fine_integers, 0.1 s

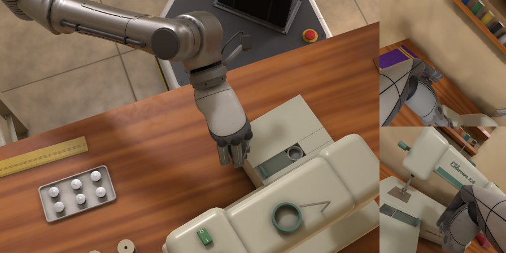R 578 199 124, 31 31 -90, 64 63 44, 0, tips 22 48 87, 19 52 134, 6 47 80, -10 43 72. L 398 488 307, 85 -29 -43, -10 -91 41, 104, tips 9 10 133, 25 -112 135, 6 -113 135, -11 -113 131. Camera 904 271 1139, -32 -16 -93, -43 90 -1
57763,19898,12396,11161,26796,6153,0,2250,4773,8681,1855,5170,13449,626,4673,8004,-1046,4318,7177,39835,48823,30683,23492,1683,13606,10370,877,987,13310,2493,-11248,13484,649,-11251,13532,-1138,-11326,13128

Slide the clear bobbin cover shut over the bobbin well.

58220,21981,9649,11164,26783,6161,20,2273,4778,8689,1887,5214,13412,625,4672,7993,-1048,4318,7168,39845,48834,30675,23490,1677,13618,10370,877,987,13310,2493,-11248,13484,649,-11252,13532,-1138,-11326,13128
